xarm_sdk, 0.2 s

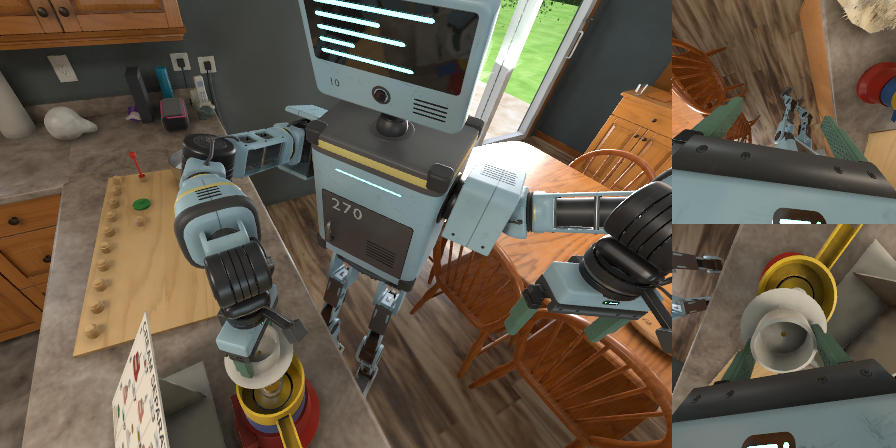R 497 15 254, 1 1 -100, 95 32 1, 73. L 271 403 388, 0 0 -100, 49 -87 0, 110. Base. Camera 649 237 797, -63 -36 -69, -54 84 6
right.set_servo_cartesian([497.5, 14.7, 253.5, 179.4, -0.7, 108.9])
right.set_gripper_position(567)
left.set_servo_cartesian([271.0, 403.5, 387.9, -179.9, -0.2, 29.0])
left.set_gripper_position(850)
base.move(0.0, 0.0, 0.0)

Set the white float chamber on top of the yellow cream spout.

right.set_servo_cartesian([499.9, 20.9, 253.5, 179.4, -0.7, 108.9])
right.set_gripper_position(521)
left.set_servo_cartesian([271.1, 403.5, 387.9, -179.9, -0.2, 29.0])
base.move(0.0, -0.1, 0.0)
